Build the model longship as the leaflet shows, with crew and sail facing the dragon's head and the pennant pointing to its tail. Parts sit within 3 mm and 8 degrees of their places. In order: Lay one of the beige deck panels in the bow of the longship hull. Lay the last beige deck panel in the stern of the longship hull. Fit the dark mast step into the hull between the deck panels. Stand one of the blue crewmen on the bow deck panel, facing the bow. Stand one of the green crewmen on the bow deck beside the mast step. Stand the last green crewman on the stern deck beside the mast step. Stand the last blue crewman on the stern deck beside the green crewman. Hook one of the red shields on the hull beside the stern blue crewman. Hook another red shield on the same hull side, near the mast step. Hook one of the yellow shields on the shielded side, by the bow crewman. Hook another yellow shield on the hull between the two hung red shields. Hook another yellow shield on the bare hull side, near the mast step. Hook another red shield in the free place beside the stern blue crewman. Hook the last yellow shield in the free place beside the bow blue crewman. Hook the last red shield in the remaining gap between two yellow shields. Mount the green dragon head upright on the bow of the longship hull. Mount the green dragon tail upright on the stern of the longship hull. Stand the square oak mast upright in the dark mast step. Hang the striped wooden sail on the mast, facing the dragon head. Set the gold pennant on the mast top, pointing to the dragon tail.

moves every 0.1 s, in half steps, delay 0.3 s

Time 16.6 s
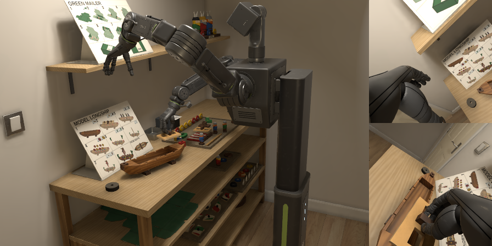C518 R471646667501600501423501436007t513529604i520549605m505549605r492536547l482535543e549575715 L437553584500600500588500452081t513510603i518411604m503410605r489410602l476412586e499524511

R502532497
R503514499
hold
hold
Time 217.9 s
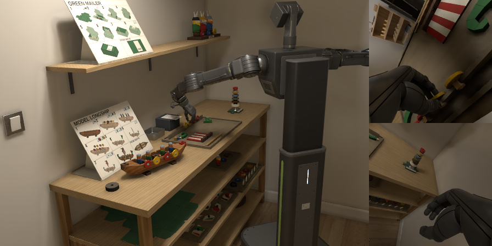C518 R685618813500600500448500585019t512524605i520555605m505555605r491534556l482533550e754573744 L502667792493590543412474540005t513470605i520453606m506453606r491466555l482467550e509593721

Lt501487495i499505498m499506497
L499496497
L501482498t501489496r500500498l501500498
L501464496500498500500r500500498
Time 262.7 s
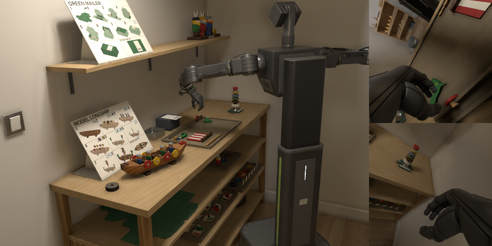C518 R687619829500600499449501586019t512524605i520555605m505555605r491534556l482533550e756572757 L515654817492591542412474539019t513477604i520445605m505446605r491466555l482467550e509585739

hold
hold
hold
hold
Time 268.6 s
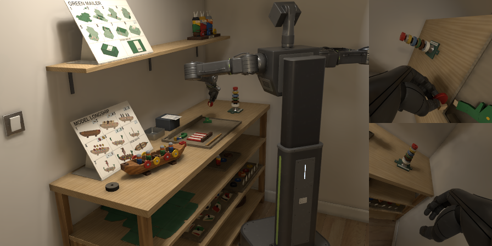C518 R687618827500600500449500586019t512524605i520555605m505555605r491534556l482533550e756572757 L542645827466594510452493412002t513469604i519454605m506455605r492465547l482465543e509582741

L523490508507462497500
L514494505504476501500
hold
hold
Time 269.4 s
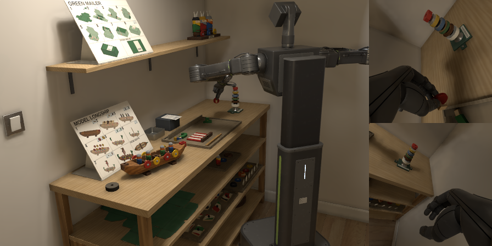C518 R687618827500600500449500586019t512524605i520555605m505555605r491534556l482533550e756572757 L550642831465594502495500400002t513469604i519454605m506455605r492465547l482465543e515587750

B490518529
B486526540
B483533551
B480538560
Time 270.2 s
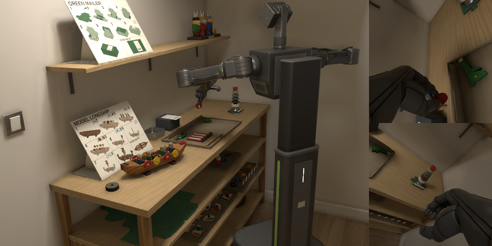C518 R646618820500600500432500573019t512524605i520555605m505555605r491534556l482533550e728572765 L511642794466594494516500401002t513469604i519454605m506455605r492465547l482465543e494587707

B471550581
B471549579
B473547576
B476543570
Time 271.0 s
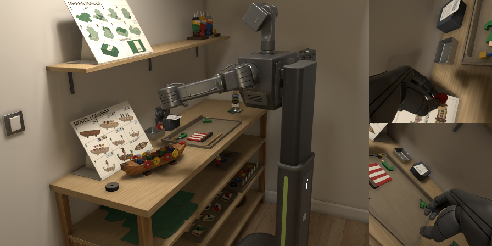C518 R571617777500600500407500537019t512524605i520555605m505555605r491534556l482533550e668572764 L460642696471594481557500418002t513469604i519454605m506455605r492465547l482465543e482587611

B493514522
B497506510
hold
hold
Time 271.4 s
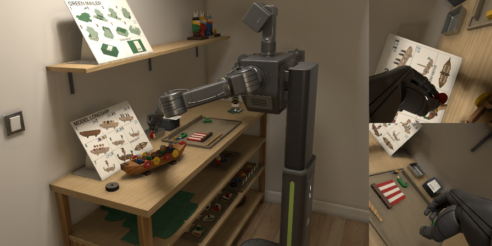C518 R557617762500600501404500527019t512524605i520555605m505555605r491534556l482533550e655572759 L454642670474594478565500424002t513469604i519454605m506455605r492465547l482465543e485587588

hold
hold
hold
hold
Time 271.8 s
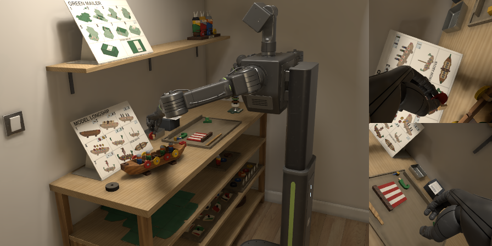C518 R557618763500600500404500527019t512524605i520555605m505555605r491534556l482533550e654572759 L454642671474594477565500424002t513469604i519454605m506455605r492465547l482465543e485587588

hold
hold
L504516493495498497500
L507536486493498493500
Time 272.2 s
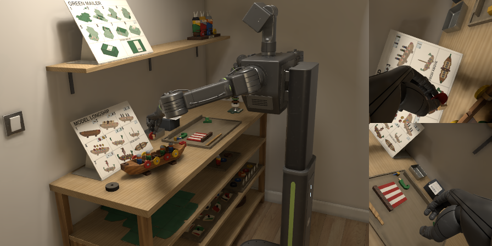C518 R556618762500600500404500527019t512524605i520555605m505555605r491534556l482533550e654572759 L454642670474594478565500424002t513469604i519454605m506455605r492465547l482465543e485587587

L508556481491498492500
L508564484491498492500
L505560489
L503548495
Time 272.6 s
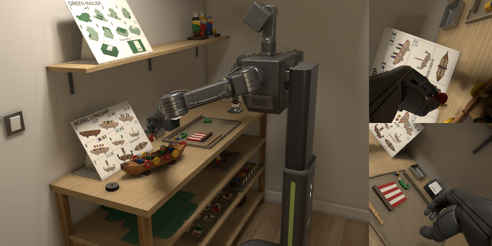C518 R557618763500600500404500527019t512524605i520555605m505555605r491534556l482533550e654572759 L455647668477594474566496425002t513469604i519454605m506455605r492465547l482465543e486588588

L502528497
hold
hold
hold
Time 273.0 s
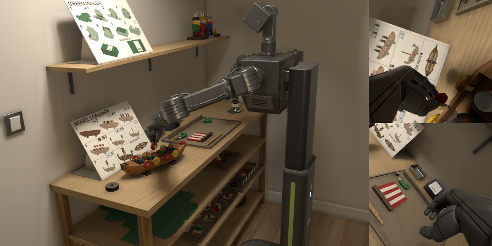C518 R556618763500600500404500527019t512524605i520555605m505555605r491534556l482533550e654572759 L456656667479593471566492426002t513469604i519454605m506455605r492465547l482465543e486592589

L502502494510502490500
L503504488517502482500
L502508487521502480500
L500508490518502483500
L497512493515500486500
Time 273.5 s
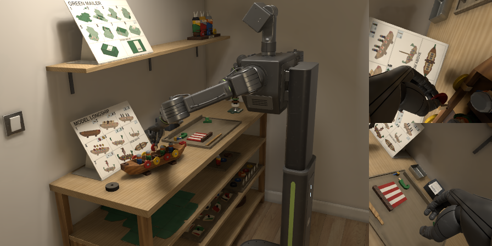C518 R557618763500600500404500527019t512524605i520555605m505555605r491534556l482533550e654572759 L456657667482595474566492425002t513469604i519454605m506455605r492465547l482465543e487592587

L499512494512500486500
L499512497508500491500
L499510497
hold
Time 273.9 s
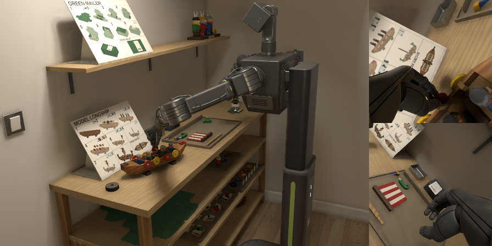C518 R557618763500600500404500527019t512524605i520555605m505555605r491534556l482533550e654572759 L456659666492598484565493424002t513469604i519454605m506455605r492465547l482465543e488593583

L499504497
hold
L499502497499500502500
L501502498492500509500e495498514
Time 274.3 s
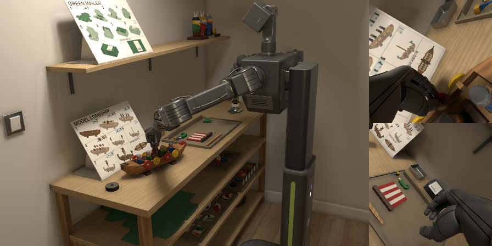C518 R557618763500600500404500527019t512524605i520555605m505555605r491534556l482533550e654572759 L456661666494599486564493424002t513469604i519454605m506455605r492465547l482465543e488593583

L506506502484500516500
L507506504479500524500
L508506506478500526500
L507504504485500519500
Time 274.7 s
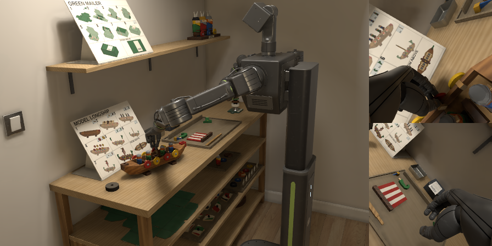C518 R557618763500600500404500527019t512524605i520555605m505555605r491534556l482533550e654572759 L456661666492598484564493424002t513469604i519454605m506455605r492465547l482465543e488593584

L504502501492500509500
hold
L501500498
hold
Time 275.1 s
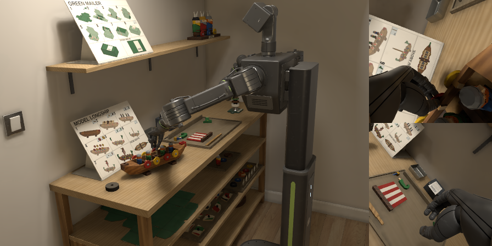C518 R556618763500600500404500527019t512524605i520555605m505555605r491534556l482533550e654572759 L456662666480594473565493425002t513469604i519454605m506455605r492465547l482465543e487595589

hold
Rt500499500i499502501m500499500
Rt500492501i499510502m499494497
Rt500480501i497522502m499483480
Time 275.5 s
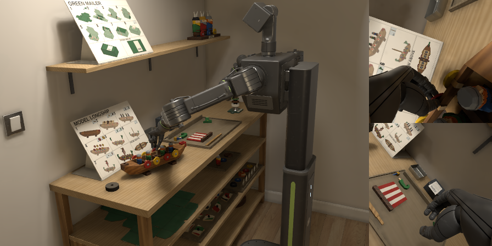C518 R557618763500600500404500527019t512524605i520555605m505555605r491534556l482533550e654572759 L456662666479594472565492425002t513469604i519454605m506455605r492465547l482465543e487595589

Rt500472499i495528499m500482465
Rt501474497i494523496m501490468
Rm501500480
Rm500501491
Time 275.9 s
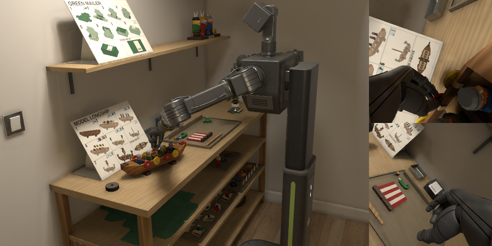C518 R557618763500600500404500527039t512506606i517577607m504538584r491534556l482533550e654572759 L456662666479594472565492425002t513469604i519454605m506455605r492465547l482465543e487595589

Ri499503499
Rt500499500
Rm500500499
hold
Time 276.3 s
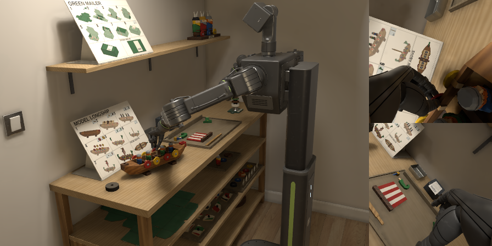C518 R557618763500600500404500527059t513490603i513586605m505537563r491534556l482533550e654572759 L456662666479594472565492425002t513469604i519454605m506455605r492465547l482465543e487595589

hold
R495502518504502501500t500506501i500495501 Lt501495498i500502499m499503499
R486506542512506501500t500511501i500489501 Lt501500500i500501500m500501500
R475512572521510502500t500513501i500489501 Lt500501500i500499500m500499500
R468518597529512500500t500513500i500488500 Lt500501500i500498500m500498500
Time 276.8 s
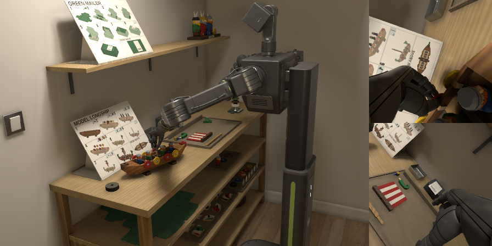C518 R557618763500600500404500527061t513489603i513589604m505537562r491534556l482533550e654572759 L456662666479594472565492425002t513469604i519454605m506455605r492465547l482465543e487595589

R461524618538512501500t500512500i500487500 Lt500502500i500497500m500497500
R457530635545512501500t500513500i500488500 Lt500503500i500497500m500497500
R454538640550508500500t500504500i500498500 Lt500506500i500493500m500492500r500501503l500501503
R452544642554502498500t500507499i500494499m500500498r500500498l500500499 L501496498t500504500
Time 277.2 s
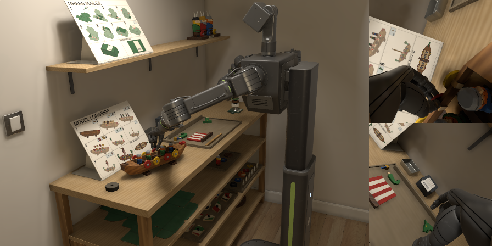C518 R552620776500599512405496532037t513505604i513573605m505537562r491534556l482533550e648571763 L456662666479594472565492425006t513471604i520453605m506453606r492465547l482465543e487595589

R451558636559494494500t500501500i500496500m500499500r501500500l500500501 L502482497t500502500r500502504l500501505
R450572631563488489500t500503500m500500501l500500501 L502464494r500500505
R450594613564478483500t500502500i500497500m500500501r500500501e399530521 L505440482504500498500r500500504
R454614592562470479500t500501500i500499500e391546515 L511422462506498494500m499500500r500500503l501501502
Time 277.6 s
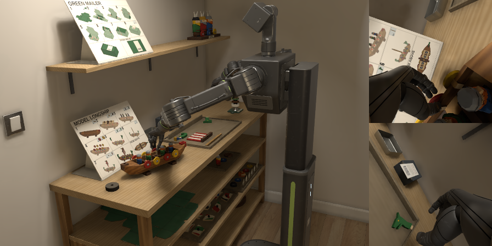C518 R544627802502592540407488533023t513515604i513564605m505537561r491534555l482533549e636572768 L456662666479594472565492425018t513476604i520446605m506446606r492466550l482466545e487595589

R464626560553466475500t500503500i500497500 L523408431511496491500
R475630534544466474500t499500500i500501500 L532400403515496488500e531438383
R488618511529472479500 L539396382519494486500l500500501
R496602499518480483500t500499500 L545398373523494484500
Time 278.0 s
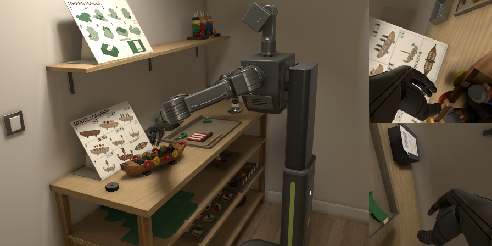C518 R535643823503571570402488516019t513517604i513561605m505536562r492534556l482533550e619579771 L458652663481595474566493425019t513476604i520445605m505445606r492467555l482467549e488589580

R501580496 L544404375523494484500
R501560496505496496500 L542412381521496483500
R501534498 L536422394517496485500
R501514498 L531434408516496487500
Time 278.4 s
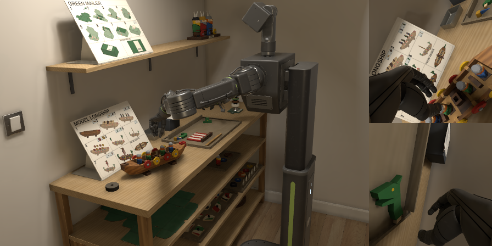C518 R533663826499558581400499500020t512517604i513562605m505536562r492534556l482533550e609590769 L464635644489598486568497426019t513476604i520445605m505445606r492467555l482467550e499577556

L526448426514496490500
R501500498 L520460441510496492500
L514476466506498494500
L507488483
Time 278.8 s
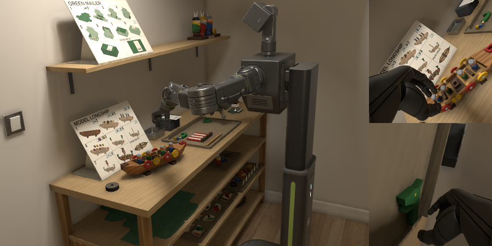C518 R533669826499557582400500499020t513517604i513562605m505536562r492534556l482533550e608593768 L470621627497600496569500428019t513476604i520445605m505445606r492467555l482467550e517570540

hold
hold
hold
hold
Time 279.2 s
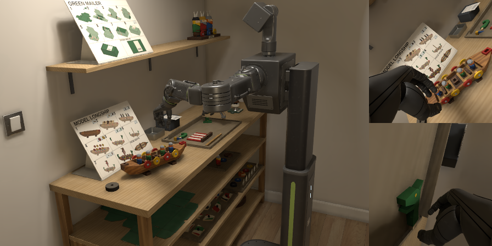C518 R533669826499557582400500499020t513517604i513562605m505536562r492534556l482533550e607593768 L472617621500600500570500429019t513476604i520445605m505445606r492467555l482467550e522568537

hold
hold
R501498498
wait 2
R500514500
R499530502
R499540502
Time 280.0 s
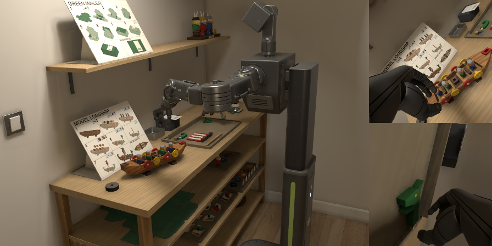C518 R532669826499557582400500499020t513517604i513562605m505536562r492534556l482533550e608593768 L472617621500600500570500429019t513476604i520445605m505445606r492467555l482467550e522568537

R500536500
R501522498
R501510498
hold
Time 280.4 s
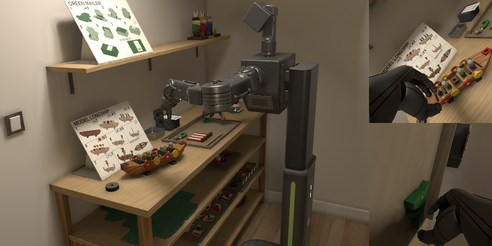C518 R532674827499557582400500499020t513517604i513562605m505536562r492534556l482533550e605598766 L472617621500600500570500429019t513476604i520445605m505445606r492467555l482467550e522568537

hold
hold
Rt500503500i500498500
Rt500508500i500493500
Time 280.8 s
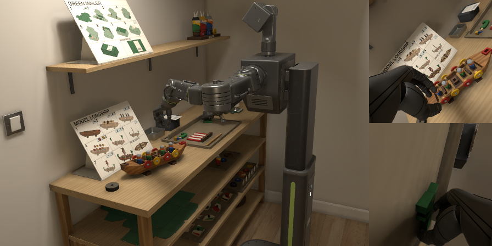C518 R532676827499557582400500499020t513517604i513562605m505536562r492534556l482533550e604599766 L472617621500600500570500429019t513476604i520445605m505445606r492467555l482467550e522568537

Rt500502500i500498500
Rt500506499i500494499m500500499r500500499l500500499
Rt500503500i500497500m500501500r500499500
Ri500497500m500500501r500499500
Rt500499500i500499500
Rt500504499i500495499m500500498r500501499l500500499
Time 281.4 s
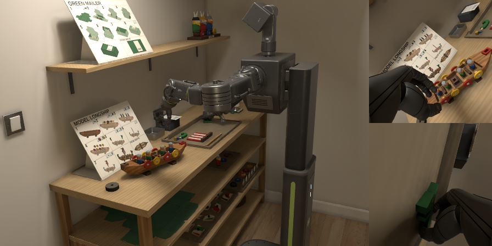C518 R532676827499557582400500499011t513523604i513556605m505537562r492533555l482533550e604599766 L472617621500600500570500429019t513476604i520445605m505445606r492467555l482467550e522568537

R501496498t501507498i501494498m500500497r500500497l500500498
R502482497t501508498i501493498l501500498
R502466494499500502500m500500497r500500498l501500498
R495446475496502502500r500500498l501500498
R486436449492506504500m500500497r500500498
R476434411488512504500m500500497r500500498l500500498e512444518
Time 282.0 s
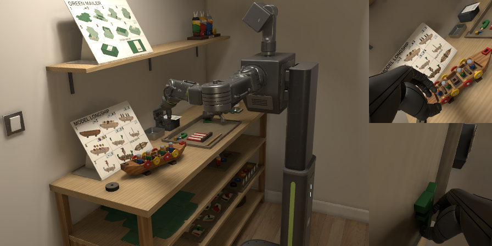C518 R532674826499557582400500499009t513524604i513555605m505537559r492533553l482533547e606597766 L472617621500600500570500429019t513476604i520445605m505445606r492467555l482467550e522568537

R469440382482516502500
R462446361474518499500m500500498r500501498
R460452352469516496500
R458458348464514493500m500501498l500501499e460474502
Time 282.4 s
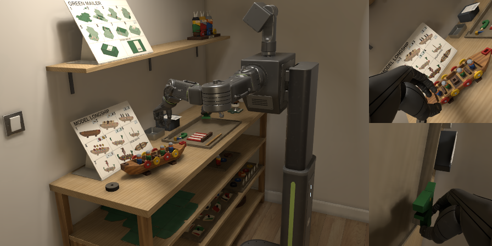C518 R528663814502562578400498504009t513524604i513555605m505537556r492533550l482533545e609588769 L472617621500600500570500429019t513476604i520445605m505445606r492467555l482467550e522568537

R458462348460510488500e450474500
R455466349455504484500r499501499e442474497
R455468349451500484500e441478494
R456470347446494483500e441480491
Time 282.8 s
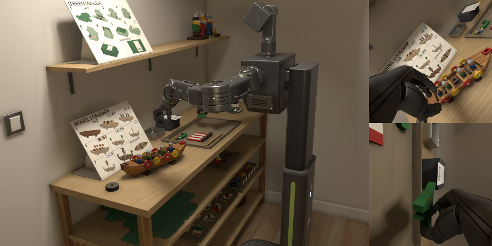C518 R521656788511576564401503513010t513524604i513555605m505538554r492534549l482534544e604584770 L472617621500600500570500429019t513476604i520445605m505445606r492467555l482467550e522568537

R456470347444488484500e440482488
R456472347441482484500e440486486
R456474347437476486500
R457476350433470488500
